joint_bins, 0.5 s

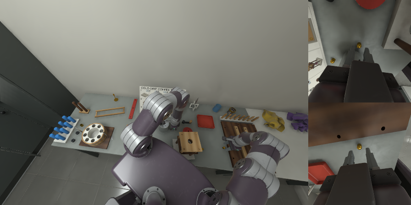R joints 12 91 -9 70 0 28 46, 530 -286 58, 0 0 -100, -84 -54 0, 38. L joints -7 51 54 71 6 4 -56, 383 145 60, 0 -1 -100, -85 -53 1, 28. Torso joints 879. Base. Head 39 54. Camera 1 45 965, 45 36 -81, 63 -78 0

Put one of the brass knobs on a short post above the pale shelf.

128 128 128 128 128 128 128 102 126 159 119 110 100 123 158 76 128 128 128 128 128 128
